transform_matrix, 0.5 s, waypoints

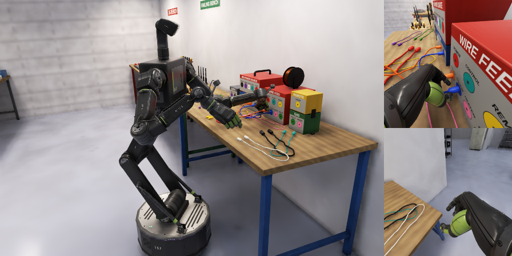R 487 -271 1022, 33 51 -80, 84 -55 -1, 23, tips 15 20 124, 15 73 125, 6 43 74, -10 40 66, -22 39 59. L 565 474 876, 44 39 -81, 65 -76 -1, 9, tips 9 -31 123, 15 -64 126, 7 -45 63, -10 -43 56, -22 -42 51. Base. Camera 723 -1470 1457, -33 88 -34, 94 33 -5
right matrix: 0.440 0.837 0.326 0.487 0.663 -0.547 0.512 -0.271 0.606 -0.009 -0.795 1.022; gripper: 0.023; thumb: 0.015 0.020 0.124; index: 0.015 0.073 0.125; middle: 0.006 0.043 0.074; ring: -0.010 0.040 0.066; little: -0.022 0.039 0.059
left matrix: 0.615 0.653 0.442 0.565 0.525 -0.757 0.388 0.474 0.588 -0.006 -0.809 0.876; gripper: 0.009; thumb: 0.009 -0.031 0.123; index: 0.015 -0.064 0.126; middle: 0.007 -0.045 0.063; ring: -0.010 -0.043 0.056; little: -0.022 -0.042 0.051
base: 0.000 0.000 0.000

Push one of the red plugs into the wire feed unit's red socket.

right matrix: 0.439 0.838 0.324 0.487 0.662 -0.545 0.514 -0.273 0.607 -0.011 -0.795 1.022; middle: 0.007 0.043 0.074; ring: -0.010 0.040 0.065; little: -0.021 0.039 0.059
left matrix: 0.724 0.396 0.564 0.489 0.309 -0.918 0.247 0.457 0.616 -0.005 -0.788 0.934; gripper: 0.020; thumb: 0.014 -0.023 0.124; index: 0.014 -0.071 0.125; middle: 0.006 -0.044 0.072; ring: -0.010 -0.040 0.064; little: -0.021 -0.039 0.057
